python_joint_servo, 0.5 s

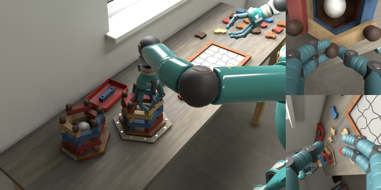R joints 93 87 -102 124 33 -5 -123, 488 -165 196, 56 66 -51, -33 -39 -86, 28, tips 0 -23 146, 12 22 147, -12 22 147. L joints 87 89 -84 101 -81 77 -83, 440 404 149, 0 1 -100, -40 -92 -1, 9, tips 0 13 144, 12 -13 146, -12 -12 146. Torso joints 478. Base. Camera -150 1027 924, 54 -54 -65, -71 -70 0
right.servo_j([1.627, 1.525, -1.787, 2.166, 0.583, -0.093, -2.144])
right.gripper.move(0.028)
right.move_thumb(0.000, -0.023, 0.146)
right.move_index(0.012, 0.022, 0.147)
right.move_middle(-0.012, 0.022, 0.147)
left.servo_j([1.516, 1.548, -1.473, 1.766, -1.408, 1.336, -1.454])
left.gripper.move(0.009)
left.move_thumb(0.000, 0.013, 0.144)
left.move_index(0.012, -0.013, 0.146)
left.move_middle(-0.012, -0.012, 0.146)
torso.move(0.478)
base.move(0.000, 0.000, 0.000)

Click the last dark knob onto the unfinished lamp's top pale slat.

right.move_thumb(0.000, -0.023, 0.145)
left.gripper.move(0.014)
left.move_thumb(0.000, 0.017, 0.144)
left.move_index(0.012, -0.016, 0.146)
left.move_middle(-0.012, -0.016, 0.146)
